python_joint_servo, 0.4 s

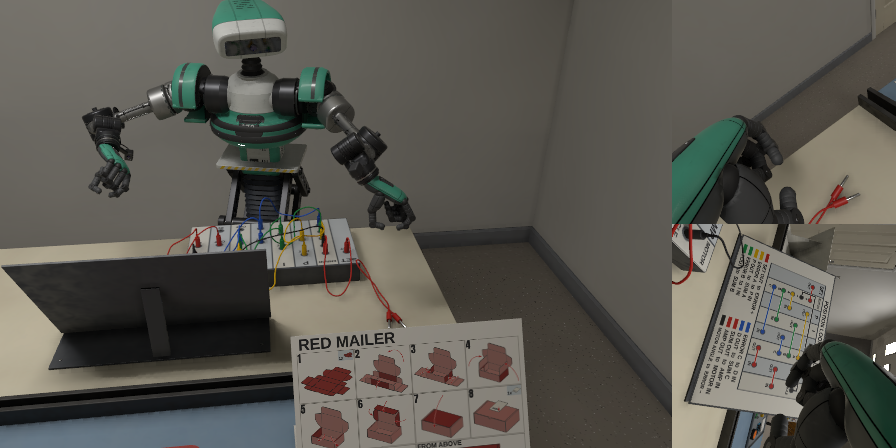R joints 50 66 -34 114 61 -48 -47, 591 -259 271, 76 -26 -60, 34 94 2, 18, tips 17 24 106, 17 70 108, 6 43 74, -10 40 66, -22 39 60. L joints 74 38 -37 61 13 -108 92, 620 478 242, 18 2 -98, 11 -99 0, 14, tips 17 -27 106, 17 -68 107, 7 -43 74, -10 -41 66, -21 -39 60. Torso joints 265. Base. Camera 1843 513 924, -87 -12 -48, -14 99 0
right.servo_j([0.866, 1.147, -0.599, 1.996, 1.073, -0.831, -0.813])
right.gripper.move(0.018)
right.move_thumb(0.017, 0.024, 0.106)
right.move_index(0.017, 0.070, 0.108)
right.move_middle(0.006, 0.043, 0.074)
right.move_ring(-0.010, 0.040, 0.066)
right.move_little(-0.022, 0.039, 0.060)
left.servo_j([1.295, 0.661, -0.640, 1.073, 0.226, -1.893, 1.611])
left.gripper.move(0.014)
left.move_thumb(0.017, -0.027, 0.106)
left.move_index(0.017, -0.068, 0.107)
left.move_middle(0.007, -0.043, 0.074)
left.move_ring(-0.010, -0.041, 0.066)
left.move_little(-0.021, -0.039, 0.060)
torso.move(0.265)
base.move(0.000, 0.000, 0.000)

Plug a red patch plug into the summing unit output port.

right.move_little(-0.021, 0.039, 0.059)
left.servo_j([1.168, 0.690, -0.605, 1.159, 0.228, -1.805, 1.698])
left.gripper.move(0.042)
left.move_thumb(0.014, -0.007, 0.121)
left.move_index(0.015, -0.088, 0.122)
left.move_middle(0.006, -0.043, 0.075)
left.move_little(-0.021, -0.039, 0.059)
